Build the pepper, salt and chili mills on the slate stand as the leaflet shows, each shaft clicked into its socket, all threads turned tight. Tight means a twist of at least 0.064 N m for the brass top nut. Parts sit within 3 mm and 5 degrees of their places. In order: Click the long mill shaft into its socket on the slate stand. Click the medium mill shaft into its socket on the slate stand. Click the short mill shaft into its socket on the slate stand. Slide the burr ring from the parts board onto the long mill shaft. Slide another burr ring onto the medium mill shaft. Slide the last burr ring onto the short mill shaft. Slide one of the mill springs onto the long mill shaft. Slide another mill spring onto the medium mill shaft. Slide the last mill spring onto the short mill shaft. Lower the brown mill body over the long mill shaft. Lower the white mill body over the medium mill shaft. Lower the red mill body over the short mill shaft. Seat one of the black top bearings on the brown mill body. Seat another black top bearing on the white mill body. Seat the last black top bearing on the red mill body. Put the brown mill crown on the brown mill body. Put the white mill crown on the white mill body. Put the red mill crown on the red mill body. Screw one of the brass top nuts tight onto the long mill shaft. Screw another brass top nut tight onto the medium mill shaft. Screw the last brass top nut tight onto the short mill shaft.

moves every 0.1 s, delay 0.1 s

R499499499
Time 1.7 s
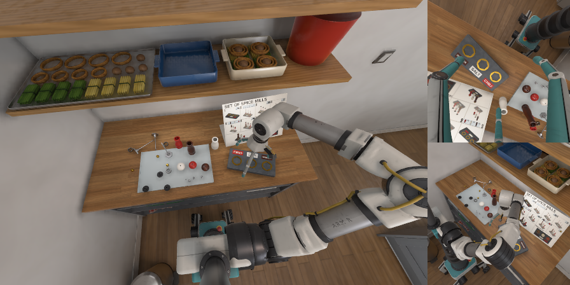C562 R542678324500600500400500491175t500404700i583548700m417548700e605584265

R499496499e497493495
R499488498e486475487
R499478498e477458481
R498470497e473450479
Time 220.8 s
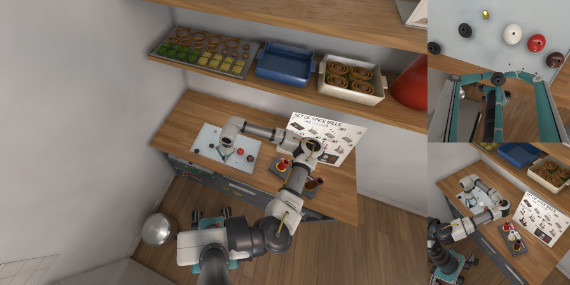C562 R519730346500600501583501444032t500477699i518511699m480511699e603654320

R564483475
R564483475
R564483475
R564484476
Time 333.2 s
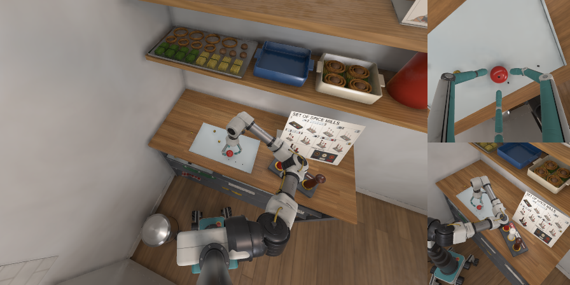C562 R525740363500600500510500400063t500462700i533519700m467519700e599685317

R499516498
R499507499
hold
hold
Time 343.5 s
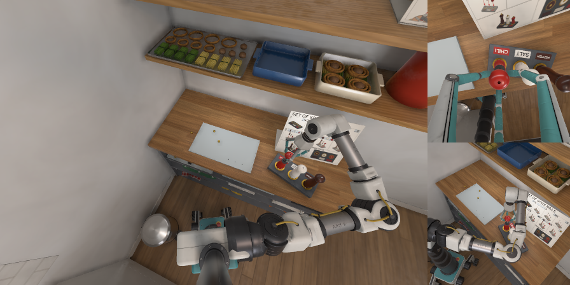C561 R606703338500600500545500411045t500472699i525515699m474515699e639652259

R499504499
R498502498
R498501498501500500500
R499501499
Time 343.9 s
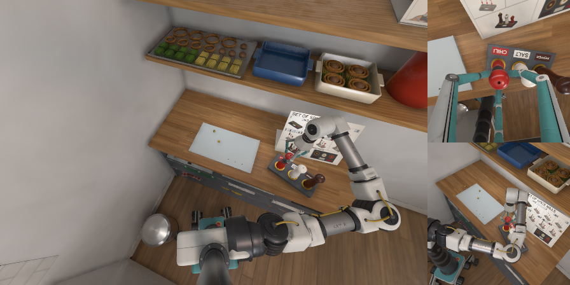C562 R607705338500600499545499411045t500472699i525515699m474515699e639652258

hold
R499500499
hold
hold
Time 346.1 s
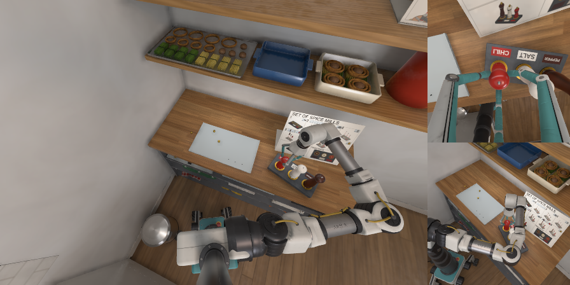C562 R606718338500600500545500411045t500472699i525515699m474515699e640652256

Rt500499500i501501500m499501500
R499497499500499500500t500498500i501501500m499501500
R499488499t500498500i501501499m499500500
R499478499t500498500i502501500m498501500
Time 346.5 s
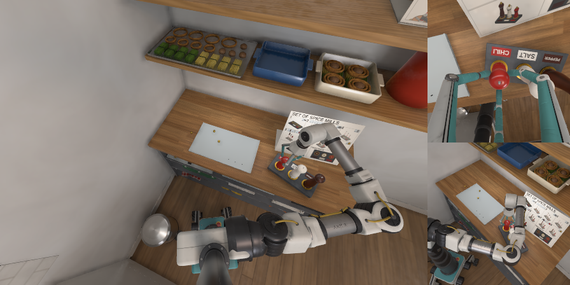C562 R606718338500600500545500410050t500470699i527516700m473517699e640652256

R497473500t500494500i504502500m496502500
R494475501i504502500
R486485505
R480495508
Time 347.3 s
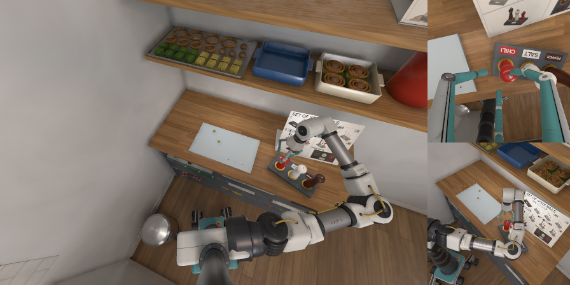C562 R600711341500600500545500411060t500464699i532519700m469518699e638655264

hold
R499499499
hold
hold
hold
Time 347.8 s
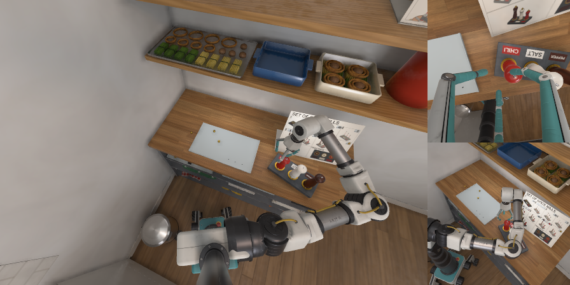C562 R597712342500600500545500411061t500464699i532519700m468518699e638656265

Rt500499500
Rt500491502i508504502m492504502
Rt500472504i524514504m476514504
Rt500457502i540523502m460523502
Rt500458498i540523497m459524497
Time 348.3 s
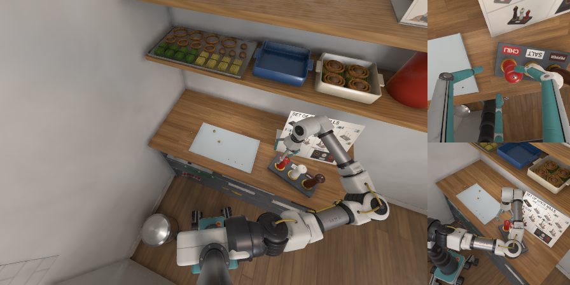C562 R597712342500600500545500411102t500442703i549529704m451528703e638656265

Rt500470496i526515495
hold
hold
hold
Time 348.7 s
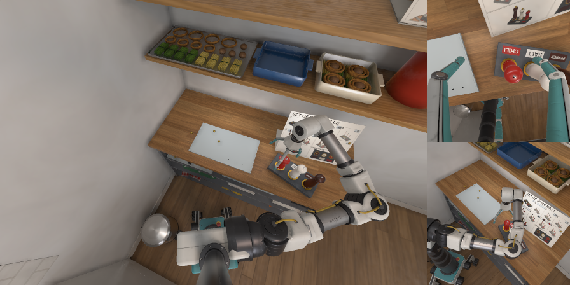C562 R597712342500600500545500411175t500404700i582548700m418548700e638656265

R500508506500498500500t500503500i497498500m503498500
R499518514500495500500t500509500i492495500m508496500
R491527523500491500500t500512500i489494500m511494500
R479528528500487500500t500512500i490494500m510494500e491515528
R463525530500483500500t500512500i490494500m510494500e485517540
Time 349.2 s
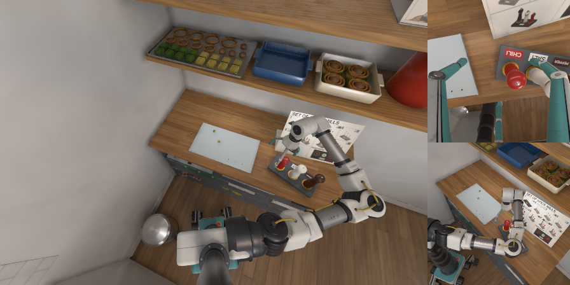C561 R597717347500600500549500413160t500413700i574543699m426543700e637658269

R451520530501481500500t500511500i490494500m510494500
R442516528501480499500t500511500i489494500m510494500
R438512526501479500500t500511500i489494500m510494500
R436509525501478500500t500511500i489494500m510494500
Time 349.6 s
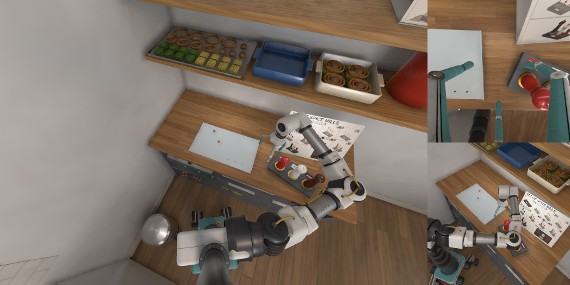C562 R583725357500600499566500425129t500429700i561535699m439535700e631665283

R436509524500477500500t500511500i489494500m510494500
R437509522500477500500t500512500i489494500m510494500
R437509521500477500500t500512500i489494500m510494500
R438509521501477500500t500512500i490494499m510494500
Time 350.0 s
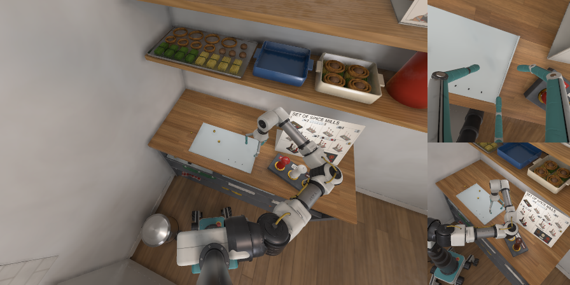C562 R562729365500600499584499445098t500444700i547527699m452528699e620671300

R437510521501477500500t500512493i490494488m510494493
R437511522501477500500t500512483i490494479m510494483
R436511523501478501500t500512472i490494472m510494473
R437512523501479501500t500511477i491495481m510495477
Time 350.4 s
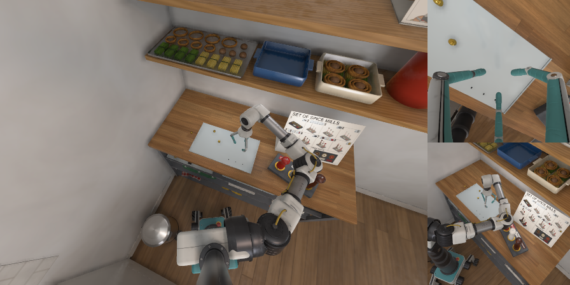C562 R541733373500600499595499470063t500461691i531518687m467519691e606675314

R438512524501481501500t500511486i491495490m509495486
R440513524501484500500t500499500i501500499m499500500
R444514523501486500500t500505498i495497498m505497497
R454512518501490500500t500505499i497498500m504498499
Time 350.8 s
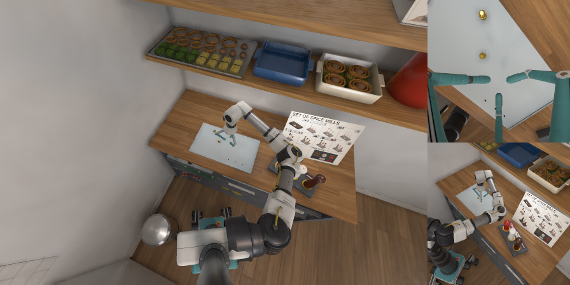C562 R523737381500600500600500491038t500474668i521512668m478513668e588677326

R467510513501493500500t500506497i495497498m506497496
R481504507t500501500i499500500m501499500
Rt500501500
Rt500500501
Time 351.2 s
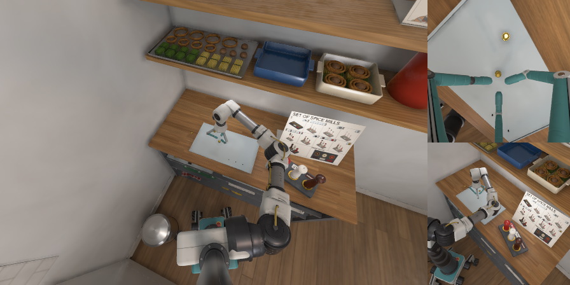C562 R509741387500600500600500503030t500478667i518510667m482511667e577677331

R500499499
hold
hold
hold
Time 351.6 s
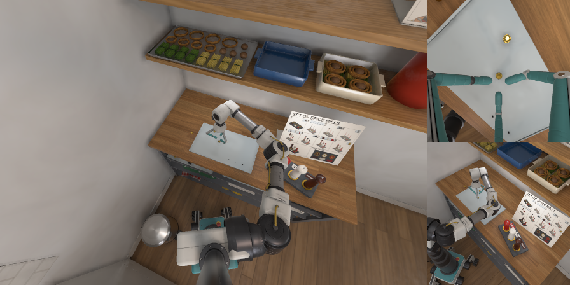C562 R508742388500600500600500503030t500478668i518511667m481511667e576677331

R499508499t500501500m501500501
R500518499m501500501
R500529499m501500500
R501532499
R500528499
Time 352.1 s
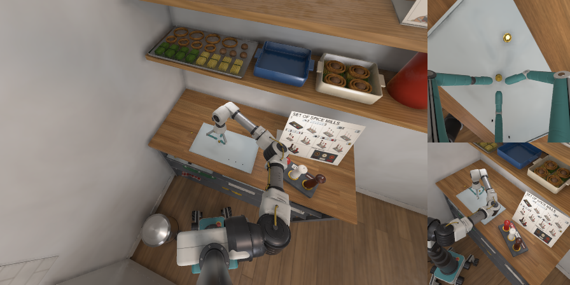C562 R508747388500600500600500503029t500479668i518511667m482511668e576680330

R500521499
R499512498
R499505498
hold
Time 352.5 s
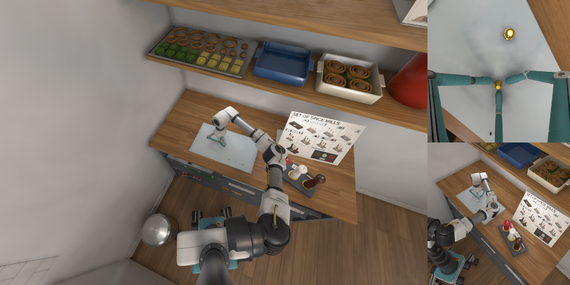C562 R508755388500600500600500503029t500479668i518511667m482511668e576683329

hold
Rt500505500i496497501m504497500
hold
Rt500505500i496497500m504497500
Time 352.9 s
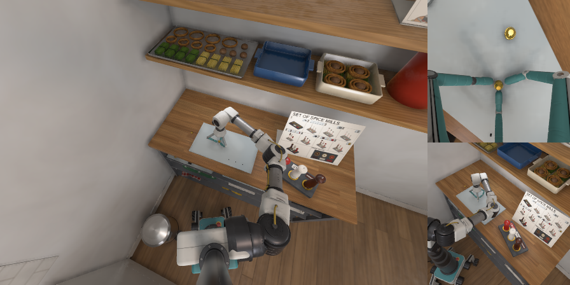C562 R508755388500600500600500503024t500482668i516509668m484509668e576683329

Rt500505500i495497500m505498500
Rt500505500m505498500
Rt500501500i499500500m505498500
Rt500502499i497499498m502498498
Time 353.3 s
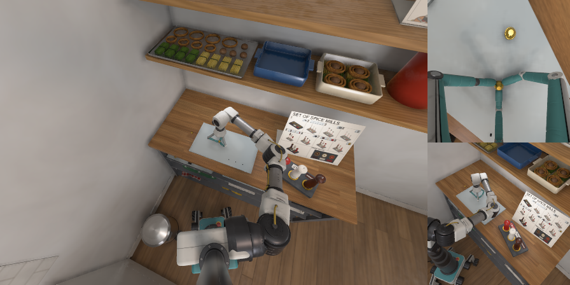C562 R508755388500600500600500503014t500487668i512507668m488507668e576683329

Rt500504497i494497496m505497496
Rt500506496i492496495m506496495
Rt500504497i495497497m505497497
Rt500503498
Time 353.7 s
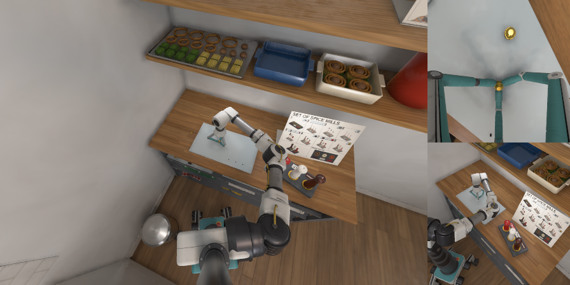C562 R508756388500600500600500503013t500488667i512507667m489507667e576683329

hold
Rm505497497
hold
Rt500504498i495497497
Ri494497497
R499496499m506496496
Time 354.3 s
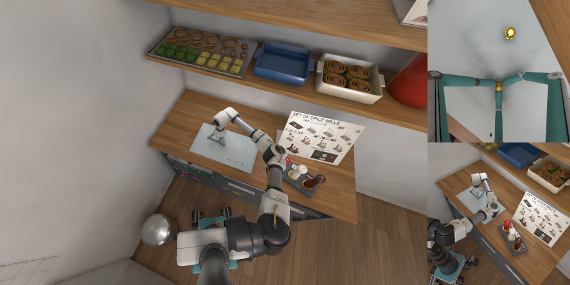C562 R508756388500600500600500503013t500488666i512506667m489507667e576683329

R499486499
R500475499
R504469497500498500500
R510469492500497500500
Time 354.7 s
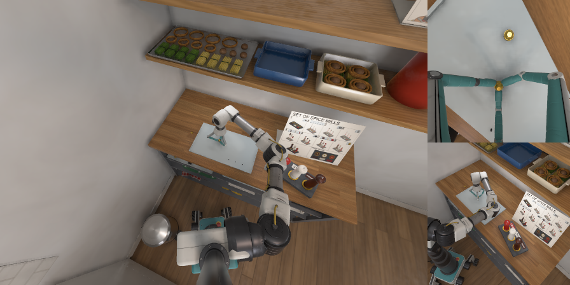C562 R508751388500600500600500503013t500488667i511506667m489506667e576682329

R523471484499495500500
R537471476500493500500
R549473469500492500500
R555475464500492500500
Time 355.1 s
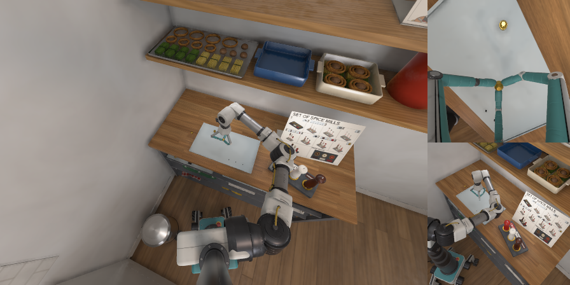C562 R515742384500600500600500508013t500488667i511506667m489506667e584678327

R557478463499493500500
R557479463499492499500t500505498i493496497m507496496
R557479463499492499500
R557479462499492499500
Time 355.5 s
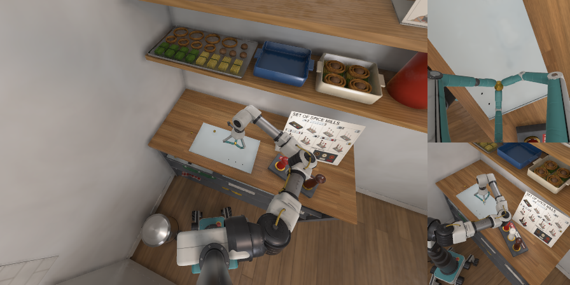C562 R534735372499600501599500517013t500488667i511506667m489506667e603674317

R558479462499492500500
R558479463499491500500
R558479463499490500500
R557478463499490499500
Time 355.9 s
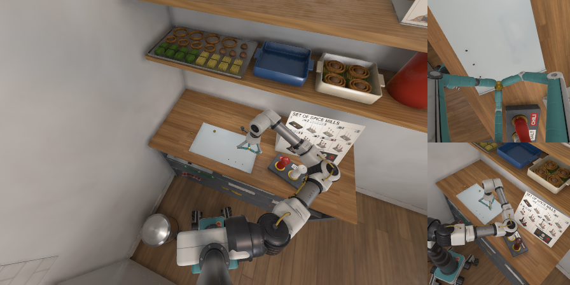C562 R556727358500600501596500528013t500488667i511506667m489506667e620669301

R557478463499490499500
R557477464499490499500
R557477464499489500500
R557477464499489500500
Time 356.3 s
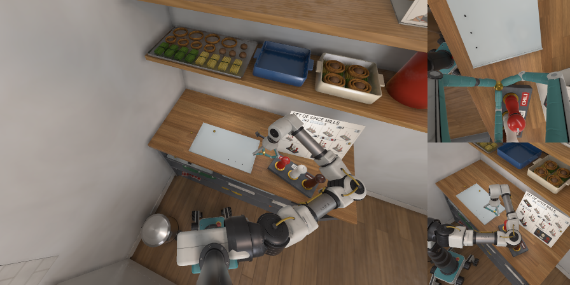C562 R575720346500600500592500540013t500488667i511506667m489506667e632663282

R557477464500490500500
R557477464500490500500
R558477464500491500500
R558477465499491499500
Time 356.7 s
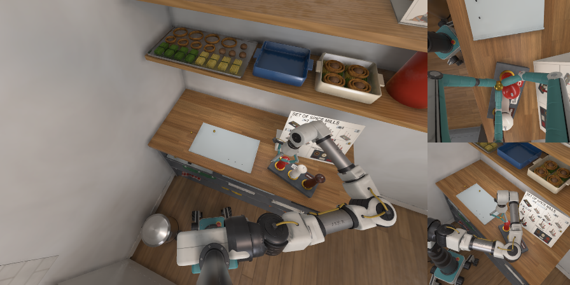C562 R595713334500600500586500551013t500488667i511506667m489506667e639654261

R558478465499492499500e502478441
R558479465499492499500e499482443
R559482464500492500500e496484444
R560484464500493500500e494487448
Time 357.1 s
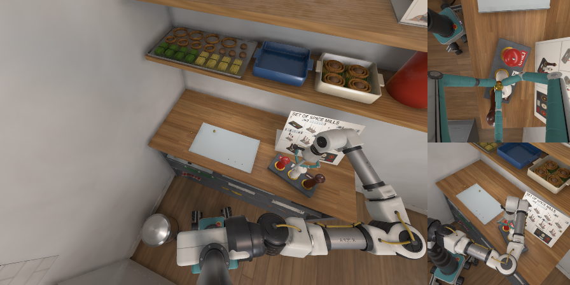C562 R615706322500600500581500559013t500488667i511506667m489506667e640646240

R559488465500493500500
R556492467499494499500
R546495472
R534498478500497499500
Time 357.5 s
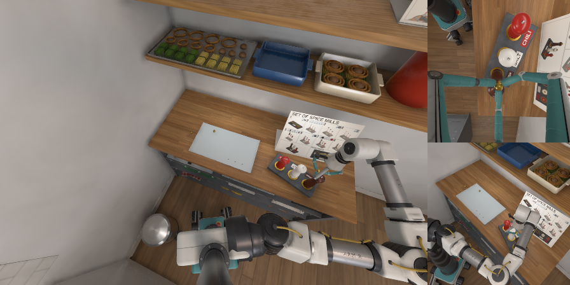C561 R635702311500600500576500565013t500488667i511506667m489506667e637642224

R519501487
R508503494
R501504499
R499503500
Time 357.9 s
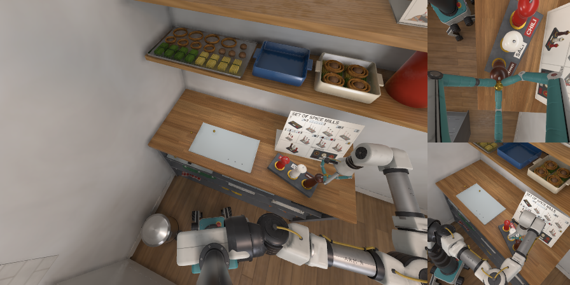C561 R642703307500600500575500567013t500488667i511506667m489506667e636640218

R498502500
R498502499
hold
hold
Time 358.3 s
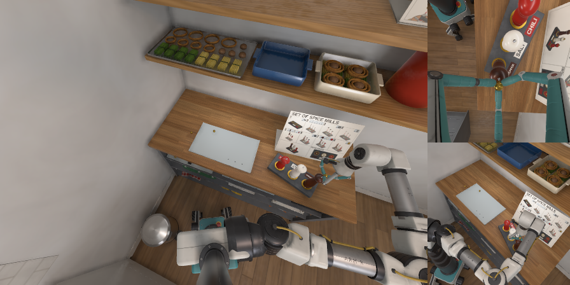C561 R642704307500600500575500567013t500488667i511506667m489506667e636640218

R499500500
hold
hold
hold
R498498499
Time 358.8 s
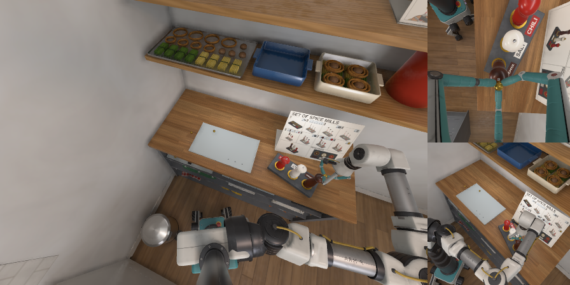C561 R642705307500600500575500567013t500488667i511506667m489506667e636640218

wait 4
R499499500
hold
hold
R498503500
R498506500
R498508500
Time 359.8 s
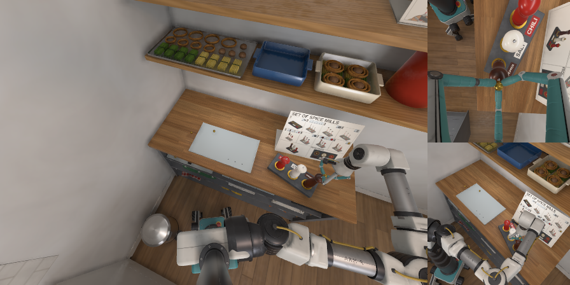C561 R642706307500600500575500567013t500488667i511506667m489506667e636640218

R498507500
R498506500i493497495m508497495
R499506500
R499505500
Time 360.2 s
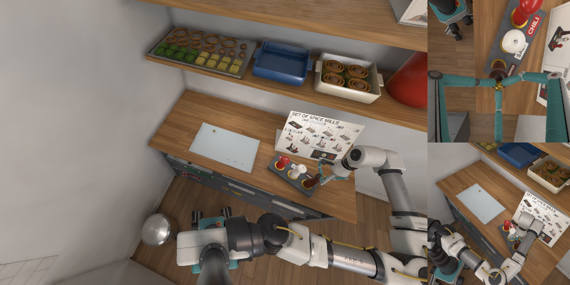C561 R642708307500600500575500567013t500488667i511506667m489506667e636640218

R499505500
hold
hold
hold
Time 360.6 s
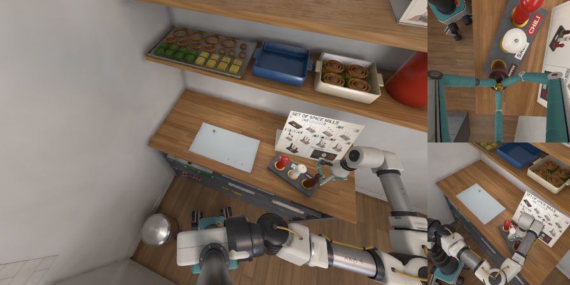C561 R642710308500600500575500567013t500488667i511506666m488507666e636640218

hold
Ri494497497m508496496
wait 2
R499500500500523500500t500503498i495497498m507497497e501503501
R499500500500545500500t500503499i496498499
R499500500500564500500t500502499m506497498
R499500501500569500500i496499499m505497498
